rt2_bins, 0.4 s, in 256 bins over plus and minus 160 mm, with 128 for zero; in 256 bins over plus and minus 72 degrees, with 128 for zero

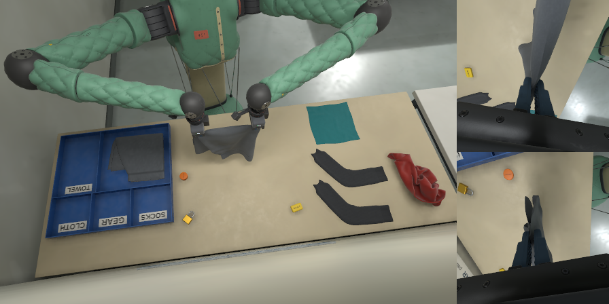R 621 -196 349, 0 0 -100, -98 21 1, 7. L 668 24 348, 0 -1 -100, -98 20 0, 8. Base. Camera 1088 -214 1237, -36 10 -93, 33 94 -2

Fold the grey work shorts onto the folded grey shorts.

0 128 128 128 128 128 128 246 128 128 128 128 128 128 241 128 128 128
